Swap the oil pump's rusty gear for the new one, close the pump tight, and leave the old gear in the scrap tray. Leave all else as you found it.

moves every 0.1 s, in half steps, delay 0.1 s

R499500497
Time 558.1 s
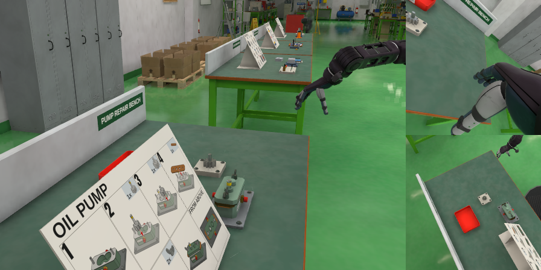C520 R589587557500600500419500559081t513490603i518589604m503590605r489590602l476588586e673539565

B501502505
B505507517
R497498496 B510513534
B514519549
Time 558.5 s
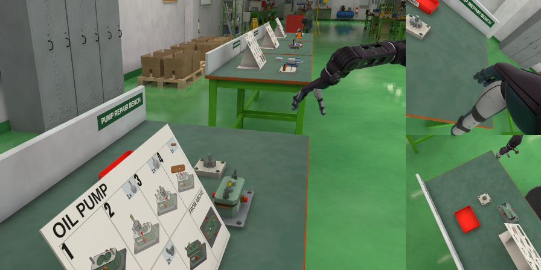C520 R584587554500600500417500556081t513490603i518589604m503590605r489590602l476588586e669539565

B517524559
B519527566
B519528568
B518527566
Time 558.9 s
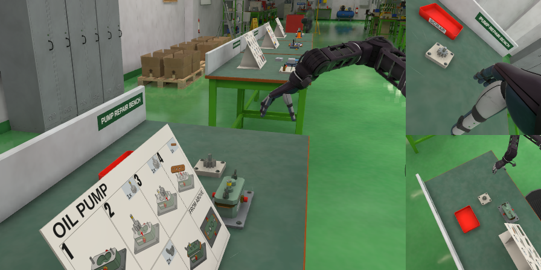C520 R553587534500600500408500540081t513490603i518589604m503590605r489590602l476588586e638539561

B516524558
B513518546
B509512530
B504505513
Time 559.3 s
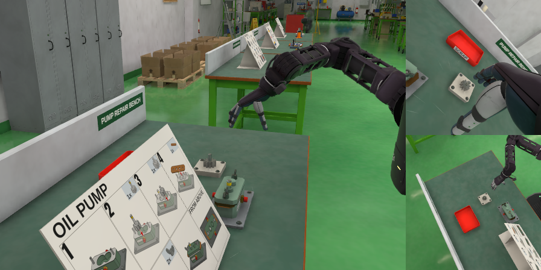C520 R530587511501600500403501525081t513490603i518589604m503590605r489590602l476588586e607539551

hold
hold
B500500500
Ri499500500m500490501r500495501l500499500
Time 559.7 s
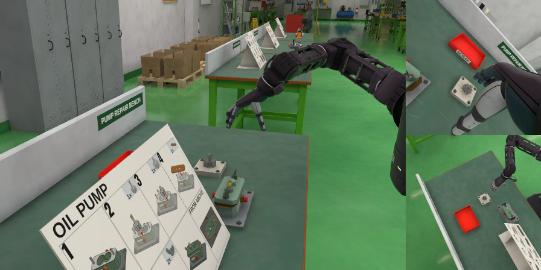C520 R529587510500600500403500524081t513490603i518589604m503590605r489590602l476588586e603539549

Ri497500500m500463490r500472498l501485506
Ri496500500m501450470r501448478l504459500
Ri496500500m502461461r502452460l506447479
Rm502481469r501472457l504461462
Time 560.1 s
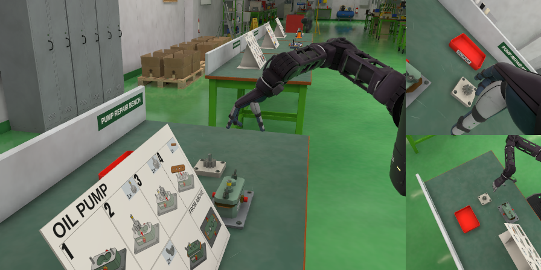C520 R529587510500600500403500524065t513490603i515589604m504546588r491550593l479560591e603539549

Rr501492475l502485466
Rm500498494r501499490l500499483
Rm500500496r500500496l501500496
R499502488t500510501i500495501l500500496
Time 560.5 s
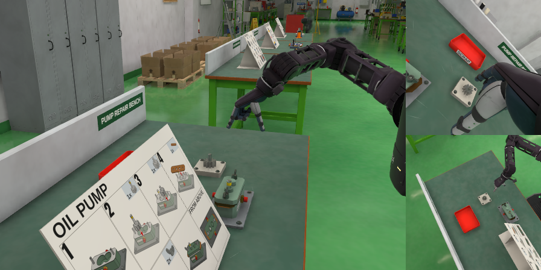C520 R529587510500600500403500524060t513489603i513588604m505536565r492533558l482533553e603539549

R496508470
R489518449t500508501i500495501
R485526426i500499499
R484534412500502500500i500501499e429476455
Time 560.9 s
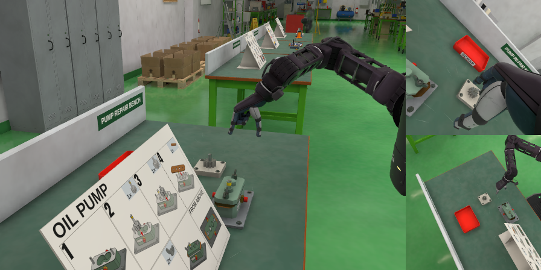C520 R527590502500600500403500524046t513499605i513579607m505537563r491534556l482533550e598539547

R483538409i500502499e424474443
R486534422499502502500i500503498e435490449
R492524443i500503498e455498462
R497514469500502500500t500502500i500505499e473494474
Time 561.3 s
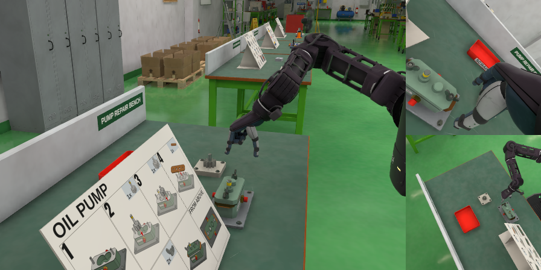C520 R523597485500600500403500525045t513499605i513577607m505537563r491534556l482533550e582535536

R499506486t500516501i500492501m500500498r500500498l501500499
Rt500501500i500503498m500499500r501500500l501500500
Rt500497499m500500501
Rt500492499i500506498m500500501r500500501
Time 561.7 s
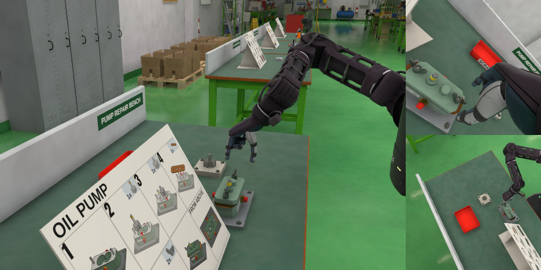C520 R523599482500600500403500526037t513506605i513575607m505536562r492534555l482533549e579535533

Rt500508500i500494501m500500499r499500499
R502498496t500499500i499500500m500500499r499500500
Rt500498500i500501500
R500498496i500504499m500500501
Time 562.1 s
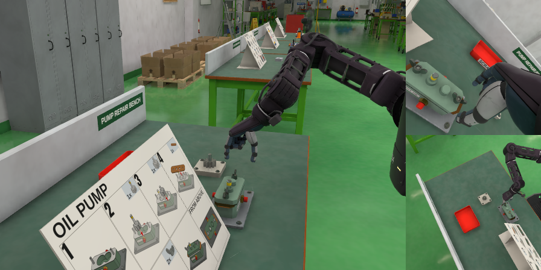C520 R523599482500600500403500526042t513503605i512577606m505536562r491533555l482533550e579534533

R500498496
hold
hold
R504502497t500510500i500491500
R505504498t500511500i500489500
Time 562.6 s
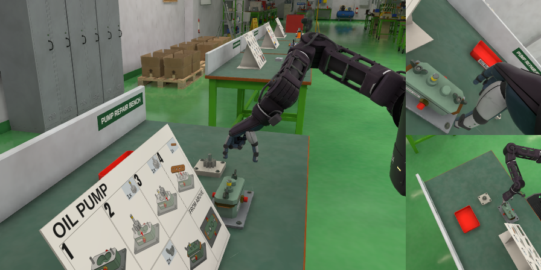C520 R523598482500600500403500526046t513500605i513579606m505536563r491534556l482533550e578534532

R507504499t500510500i500489500
R505504498t500509500i500490500
R505504498t500507500i500495500
R505506498t500501500i500496500
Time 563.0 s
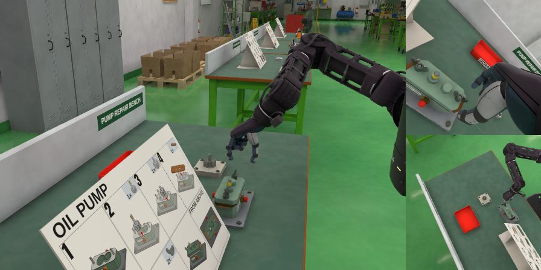C520 R524599482500600500403500526028t513511605i513567606m505536563r491534556l482533550e579535533

R506506497t500502500
R506504497t500501499i500495499
R505504498t501508498i501491498m500500498r500500498l500500499
R505504498t500501500i499500500m500501500r501500500l500499500
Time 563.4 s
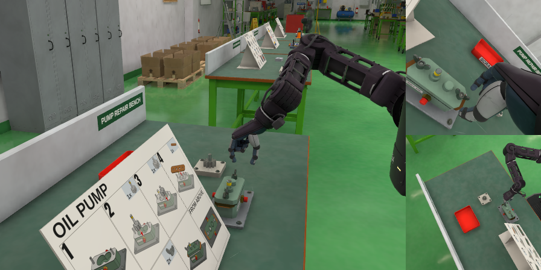C520 R525601482500600500403500526022t513515605i513562606m505536563r491534556l482533550e579536533

R505504498i500503500m500501500
R505506498i499505501m500500501r500500501l500500501
R505506498
R505504498
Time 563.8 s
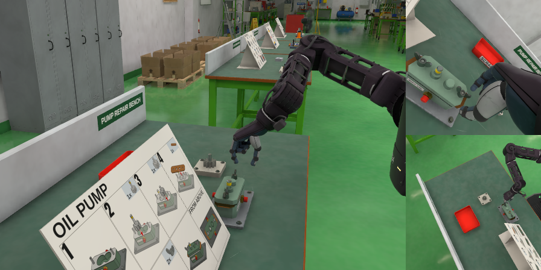C520 R526602482500600500403500526021t513516605i513562605m505537562r492533555l482532550e579536534

R506504497
R508504498
R505504498
R505504498
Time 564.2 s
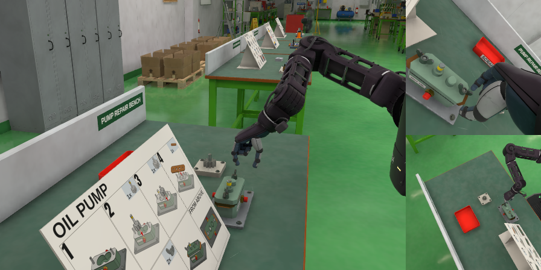C520 R527603482500600500403500526021t513516605i512563605m505537563r492533556l482533550e579537534

R505504498
R505504498
R505506498
R505506498
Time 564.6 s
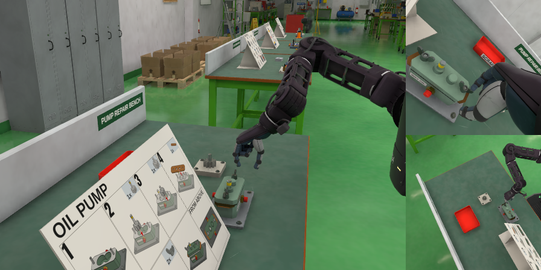C520 R528604482500600500403500526021t513516605i512563605m505537563r492533556l482533550e579538534

R506504497
R506504497
R505506498
R505506498
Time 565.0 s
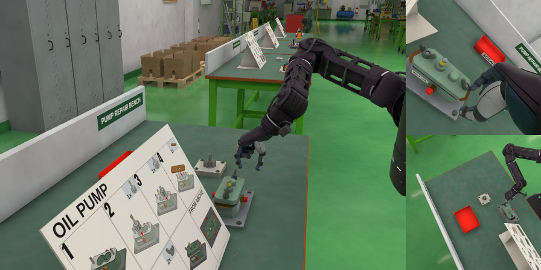C520 R529605482500600500403500526021t513516605i512563605m505537563r492533556l482533550e579539535

R505506498
R505506498
R504506497
R504508497
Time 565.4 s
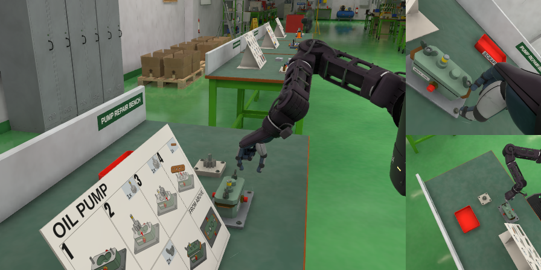C520 R530607482500600500403500526021t513516605i512563605m505537563r492533556l482533550e579540535

R504518497e497506501
R504528500e496512500
R499522506
R494508515
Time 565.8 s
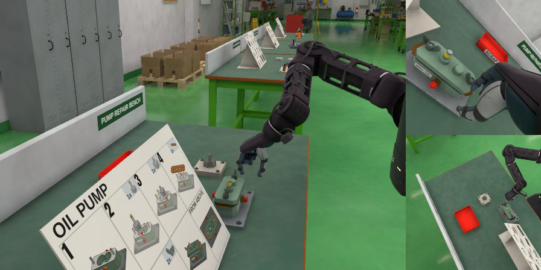C520 R531611482500600500403500526021t513516605i512563605m505537563r492533556l482533550e578541535

R488500518
R485498515
R479498509
R475500505i500503500
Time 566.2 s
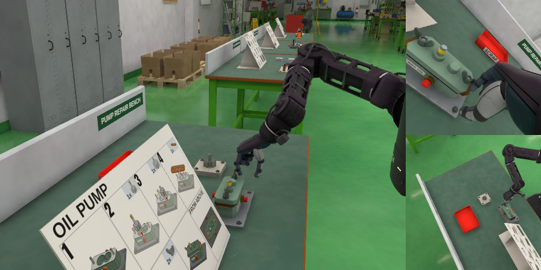C520 R529612486500600500403500526020t513516605i513560605m505537562r492533556l482533550e580542537

R471500495i500504500
R470498488i500505500
R477498476
R486498467
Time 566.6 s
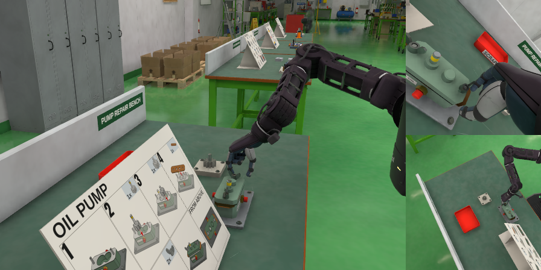C520 R522612485500600500403500526021t513516605i512563605m505537562r492533556l482533550e576543533

R498498465i500502500e480494478
R512498465e484492482
R522498471e491494488
R532498479i501498500
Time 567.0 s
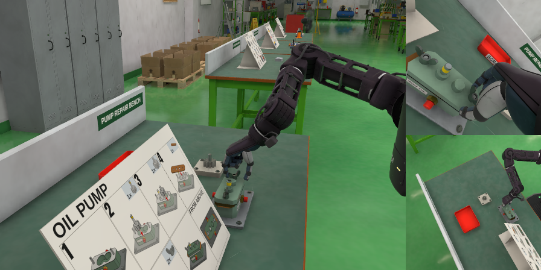C520 R522612480500600500404500526023t513516605i512566605m505536562r492533556l482533550e573542530

R536498492i501495500
R537498504i502493500e516488513
R531500514i501491500e519488515
R523500524500500500500i501490500e524496522
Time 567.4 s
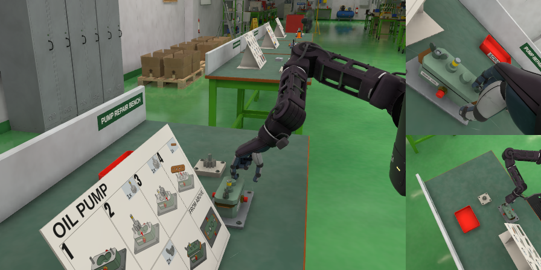C520 R528611478500600500403500526025t513516605i513569605m505536562r492533556l482533550e574541531

R509500530
R496502532i499495499
R482502529
R472500521i498501500
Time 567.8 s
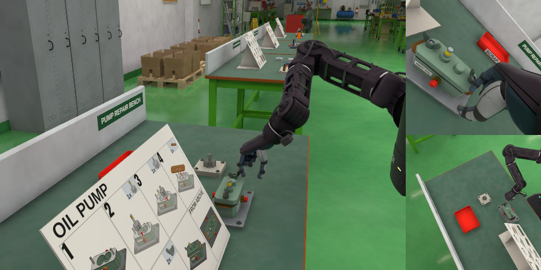C520 R530611484500600500403500525019t513516605i514558605m505536562r492533556l482533550e579540535

R467498510i498504501
R465498497i498506501
R468498483i499507501
R476500473i500507500
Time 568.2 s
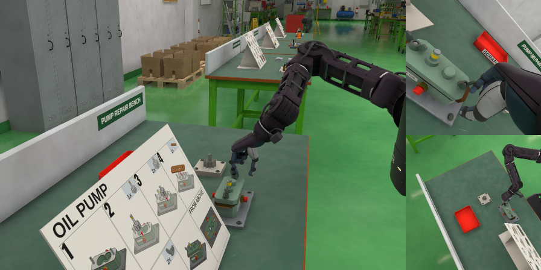C520 R524611487500600500403500526018t513516605i512557605m505536562r492533556l482533550e579541535

R489500469i500506500e478494477
R501498469i500505500
R505496478
R504498488i501500500
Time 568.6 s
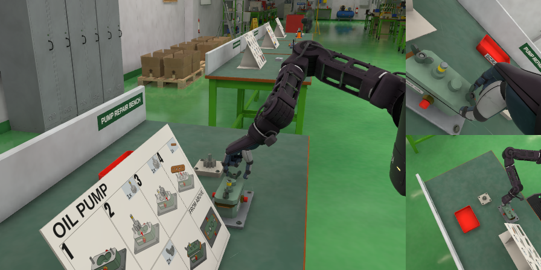C520 R521611481500600500403500526022t513516605i511565605m505537562r492533556l482533550e574540530

hold
Ri502497500
Ri502496500
R507498490
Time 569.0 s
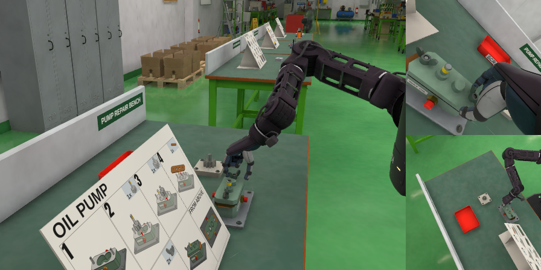C520 R522611480500600500403500526023t513516605i512567605m505537562r492533556l482533550e573540530

R515498481i501495500
R525498479
R533498486i501494499
R537500499i501493499
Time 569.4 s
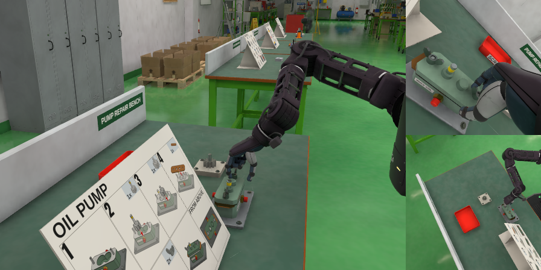C520 R524611478500600500403500526023t513516605i512566606m505537562r492533556l482533550e573540529

R535500512i501492499
R524500522
R512500529e524496522
R499500531i499498500
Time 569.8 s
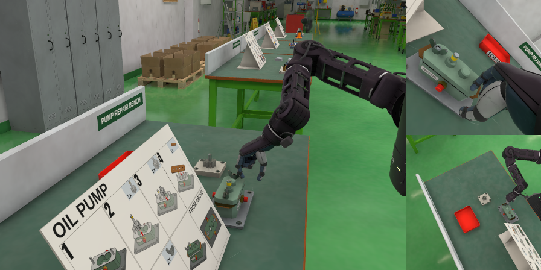C520 R530611480500600500403500526020t513516605i514560605m505537562r492533556l482533550e576540533

R488500530i499500500
R475500525i498502500
R467500514i498505501
R465500502i498506501
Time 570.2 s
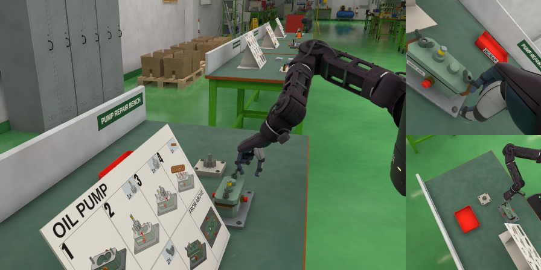C520 R528611486500600500403500525018t513516605i514556604m505537562r492533556l482533550e580540536

R466500486i499508501
R474498477
R483498468i500506500
R496498466i500504500e480492478
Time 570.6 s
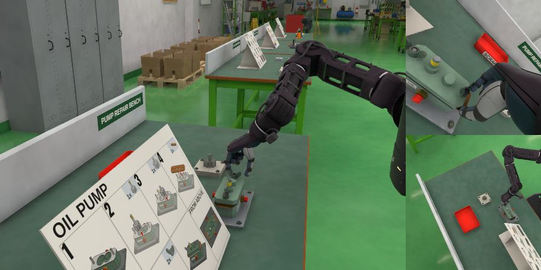C520 R522611485500600500403500526021t513516605i512562605m505537562r492533556l482533550e576541533

R510498465
R522498469
R530498478i501498500
R534498491i502496500
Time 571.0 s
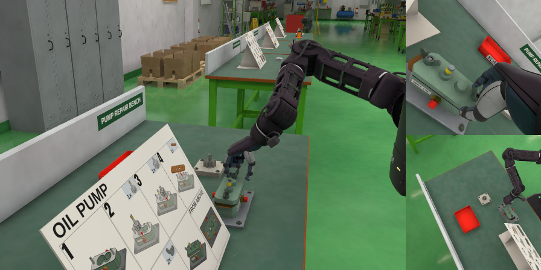C520 R523611478500600500403500526024t513516605i511569605m505537562r492533556l482533550e573539529

R537500504i502493500
R532500513i501492500
R524500522i500490500
R511500531i500491499
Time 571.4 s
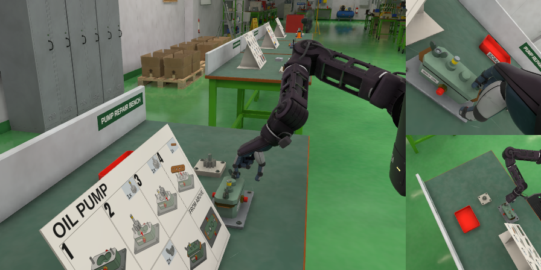C520 R529611479500600500403500526024t513516605i513567606m505537562r492533556l482533550e575540531

R498500533
R486500529i499497499e516496513
R474500522i499501500e507494504
R467500511i499503501
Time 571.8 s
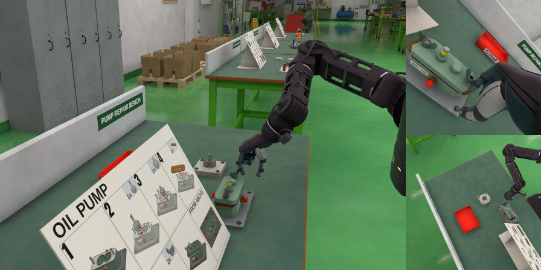C520 R530611485500600500403500525018t513516605i514556604m505537562r492533556l482533550e580540536

R464500499i499506501
R468498487i499507501
R475498475i499507501
R486498467i499506501
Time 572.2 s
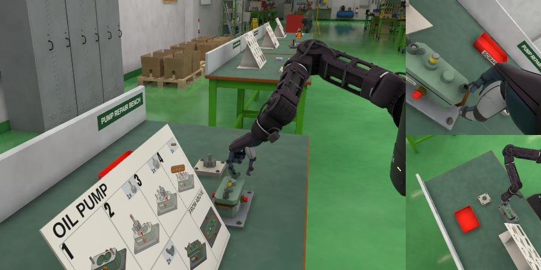C520 R523611486500600500403500526019t513516605i513559605m505537562r492533556l482533550e578540534

R498498465i499505500
R512498465i500503500
R523498469
R531498480i501498500
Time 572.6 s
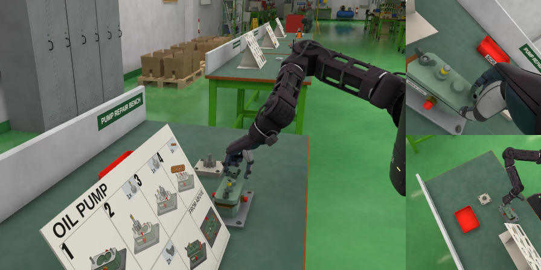C520 R522611480500600500403500526023t513516605i511567606m505537562r492533556l482533550e573540530

R536500492i502495500e508492507
R537500504i502493499
R533500515i502491499
R521500525i501490499
